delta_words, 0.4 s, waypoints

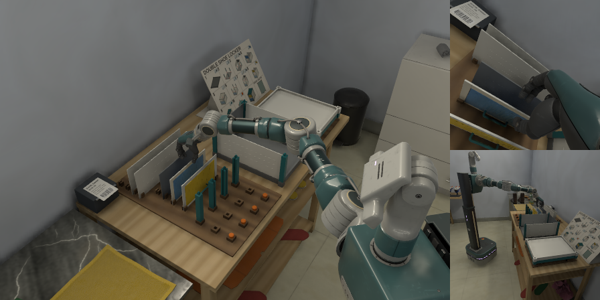R -138 1056 1218, 0 100 -1, -81 1 58, 34, tips 15 23 124, 24 71 125, 6 71 125, -10 40 66, -22 39 59. Base. Camera 2010, 0 64 77, 100 0 0

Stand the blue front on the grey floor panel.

R left 5 down 2 near 2 tipaway 0 open 1t500500500i500500500m500500500r500500499l500500500 B500500500
